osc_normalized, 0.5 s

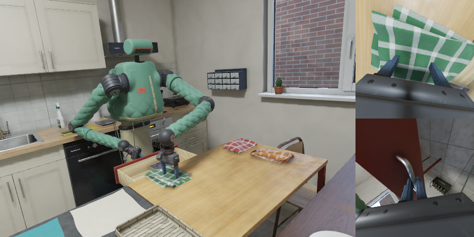R 282 -152 48, 73 45 -52, -57 -2 -82, 10. L 748 -271 146, 0 1 -100, -99 -16 0, 80. Base. Camera 1664 -899 707, -77 60 -23, 63 78 -8

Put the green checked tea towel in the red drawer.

[0.000, 0.000, 0.000, 0.000, 0.000, 0.000, 1.00, -0.107, -0.026, -0.006, 0.001, 0.000, -0.219, -0.45, 0.000, 0.000, 0.000]
